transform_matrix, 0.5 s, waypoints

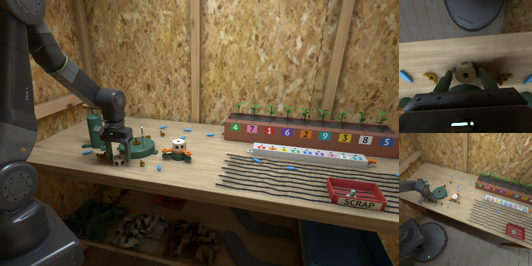R 426 83 889, 0 1 -100, -46 89 1, 64. Base. Camera -8 -716 1341, 69 62 -38, 67 -74 0
matrix: -0.890 -0.457 -0.001 0.426 -0.457 0.890 0.006 0.083 -0.002 0.006 -1.000 0.889; gripper: 0.064
base: 0.000 0.000 0.000

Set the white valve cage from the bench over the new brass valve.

matrix: -0.889 -0.457 0.000 0.426 -0.457 0.889 0.006 0.083 -0.003 0.006 -1.000 0.884; gripper: 0.033
